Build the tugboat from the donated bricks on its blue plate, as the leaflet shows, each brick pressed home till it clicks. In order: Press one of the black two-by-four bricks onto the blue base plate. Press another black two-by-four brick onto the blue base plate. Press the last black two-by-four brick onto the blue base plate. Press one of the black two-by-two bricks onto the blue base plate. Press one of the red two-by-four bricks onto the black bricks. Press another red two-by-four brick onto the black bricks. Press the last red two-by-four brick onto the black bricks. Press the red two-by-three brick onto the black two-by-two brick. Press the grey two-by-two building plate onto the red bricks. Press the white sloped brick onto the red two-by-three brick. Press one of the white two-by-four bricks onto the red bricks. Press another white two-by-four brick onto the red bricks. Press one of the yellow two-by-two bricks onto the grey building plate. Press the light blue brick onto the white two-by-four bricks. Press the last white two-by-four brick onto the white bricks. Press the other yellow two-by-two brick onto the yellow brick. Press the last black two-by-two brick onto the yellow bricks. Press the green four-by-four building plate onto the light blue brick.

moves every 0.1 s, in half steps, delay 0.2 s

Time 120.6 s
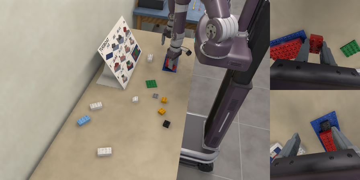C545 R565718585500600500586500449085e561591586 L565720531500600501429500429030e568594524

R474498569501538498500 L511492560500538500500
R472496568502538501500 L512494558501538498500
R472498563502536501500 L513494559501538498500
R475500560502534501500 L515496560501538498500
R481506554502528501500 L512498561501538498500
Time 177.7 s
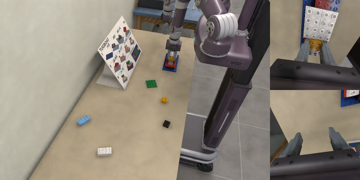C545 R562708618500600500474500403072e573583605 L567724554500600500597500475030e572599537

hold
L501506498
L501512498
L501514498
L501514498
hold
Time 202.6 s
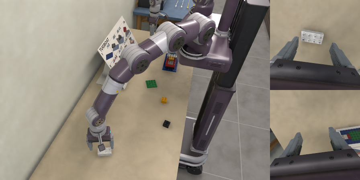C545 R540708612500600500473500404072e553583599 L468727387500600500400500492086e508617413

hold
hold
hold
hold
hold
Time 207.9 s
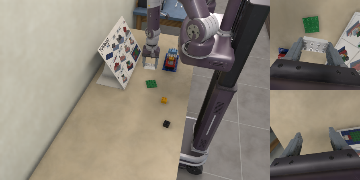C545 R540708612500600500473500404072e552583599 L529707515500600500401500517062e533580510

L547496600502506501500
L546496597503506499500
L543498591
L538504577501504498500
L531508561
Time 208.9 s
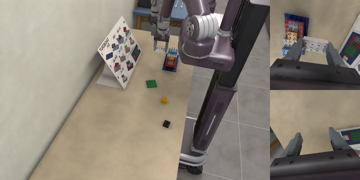C545 R540708612500600500473500404072e552583599 L547708556500600500403500524062e555587528

hold
hold
hold
L499498497
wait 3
B496498500
B486492500
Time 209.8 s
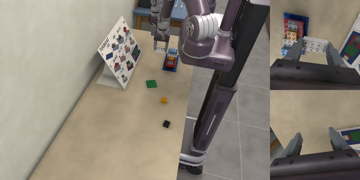C545 R540708612500600500473500404072e552583599 L547708556500600500403500525062e555588528

B472485500
B462480500
B460479499
B466482499
B478488500
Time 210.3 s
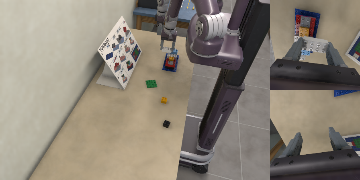C545 R554708615500600500473500404072e564583602 L561708559499600500403499525062e567587531

hold
hold
hold
hold
hold
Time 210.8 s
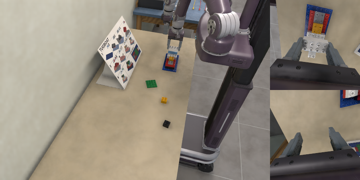C545 R562708617500600500473500404072e574583604 L569708561500600500403500525062e577588533

hold
L502498497
hold
hold
hold
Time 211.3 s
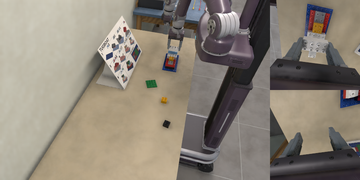C545 R563708617500600500473499404072e575583604 L570708561499600500403499525062e577588533

L502506501
L499514502
L498516499
L499512497500498500500
L501506498
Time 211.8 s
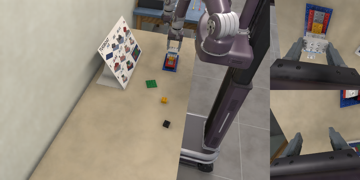C545 R563708617500600500473499404072e575583604 L569710562500600500403500525062e577589534

hold
hold
hold
hold
L499502497501500498500
L499506497503502499500
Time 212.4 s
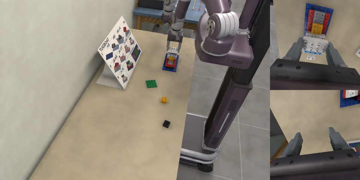C545 R563708617500600500473500404072e575583604 L569712562500600500403500524062e577591534

L499510497503502499500
L501510498
L503514499
L502516501
L502516501
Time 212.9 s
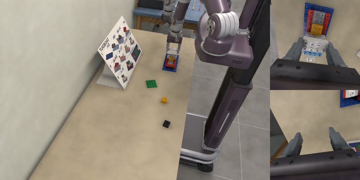C545 R563708617500600500473500404072e575583604 L569714562500600501403500525062e576593534

L502512501
L503510499
L501506498
L501502498
L501500498
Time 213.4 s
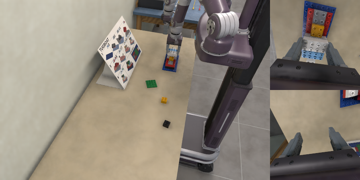C545 R563708617500600500473500404072e575583604 L569719562500600501403500525062e576597535

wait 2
L501506498
L501512498
L501516498
L501518498
L501518498
hold
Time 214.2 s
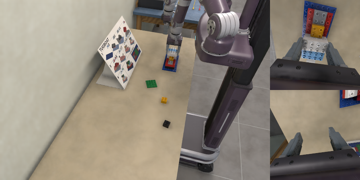C545 R563708617500600500473500404072e575583604 L569719562500600501403500525062e576598536

hold
L501510498
L501506498
L501502498
L501500498500500500510
hold
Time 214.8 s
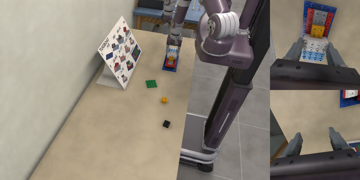C545 R563708617500600500473500404072e575583604 L569720562500600501403500525062e576598536

hold
hold
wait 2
L502480497
L500464493499500502500
L497460476
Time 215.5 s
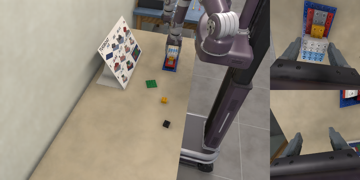C545 R563708617500600500473500404072e575583604 L569720562500600501403500525072e576598536

L490466453498500499481
L483480424
L478494402
L478504392
L479508390
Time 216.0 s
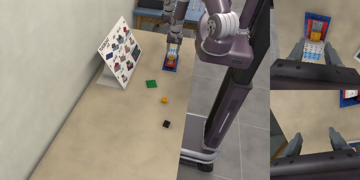C545 R563708617500600499473499404072e575583604 L567712553500600500403500525053e574588531

L479510390
L480510389
L477512389
L477512389
L477512389
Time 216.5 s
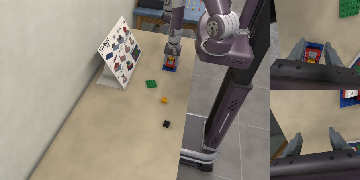C545 R563708617500600499473499404072e575583604 L560714524501600501403500525053e561587522

L478512392499502502500
L478516392
L479518390
L479520393
L479522400
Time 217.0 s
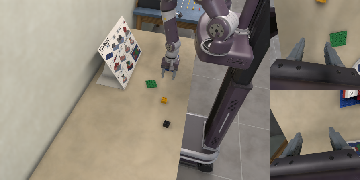C545 R563708617500600499473499404072e575583604 L553718492501600501403501526053e538594497

L483526417499500502500
L487528436
L492524461
L496518481
L500510493
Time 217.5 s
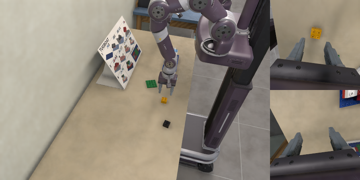C545 R563708617500600500473500404072e575583604 L549724471501600501403500526053e529600474

hold
hold
L501500498
hold
hold
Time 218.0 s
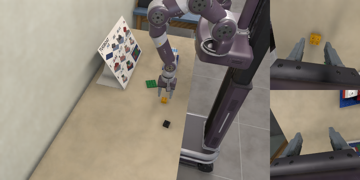C545 R563708617500600500473500404072e575583604 L548727469500600500403500526053e528603471

hold
hold
L503500499
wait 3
L500516500
L500532500
L501536498
L501534498
L501522498
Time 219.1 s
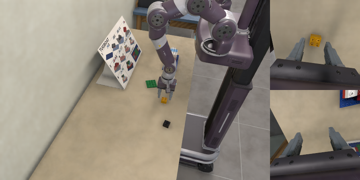C545 R563708617500600500473500404072e575583604 L548730469500600500403500526053e528607471

L501510498500500500466
L501504498
hold
hold
L503486499
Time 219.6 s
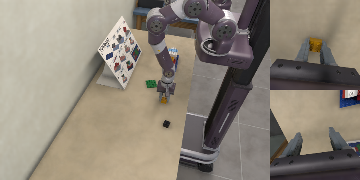C545 R563708617500600500473500404072e575583604 L548736469500600500403500526031e528612471

L502468501
L502450511
L507440526
L514442552
L520448575500500500500
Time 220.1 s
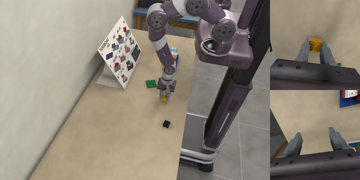C545 R563708617500600500473500404072e575583604 L548730470500600500403500526030e528606473

L522458591
L523464596
L525470597
L525474597
L523478599
